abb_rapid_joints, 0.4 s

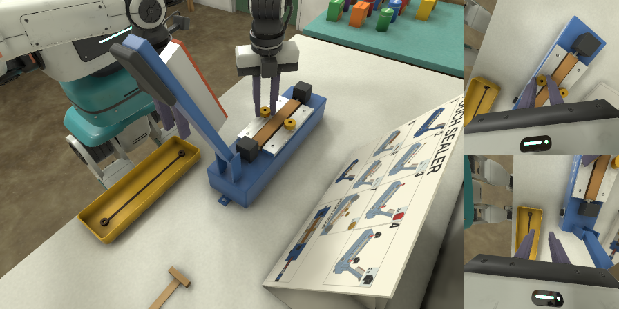R joints 120 23 -102 106 -63 84 -16, 384 -55 954, 0 0 -100, 100 7 0, 38. L joints 109 36 -102 99 105 -87 17, 463 156 905, 0 0 -100, 70 72 0, 26. Torso joints 268. Camera 804 -299 1385, -48 46 -75, 74 67 -6
T_ROB_R: MoveAbsJ [120.1,23.1,-101.7,105.7,-63.1,83.7,-16.0], vmax, fine, tool0;
T_ROB_R: g_MoveTo 38.0;
T_ROB_L: MoveAbsJ [108.7,36.3,-101.8,98.8,104.9,-87.1,16.5], vmax, fine, tool0;
T_ROB_L: g_MoveTo 25.7;
Set_torso [268.3];

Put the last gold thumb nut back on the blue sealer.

T_ROB_R: MoveAbsJ [120.0,23.0,-101.8,105.8,-63.2,83.6,-15.9], vmax, fine, tool0;
T_ROB_L: MoveAbsJ [106.4,36.6,-99.2,99.1,102.8,-88.9,-34.6], vmax, fine, tool0;
T_ROB_L: g_MoveTo 0.0;
Set_torso [269.4];
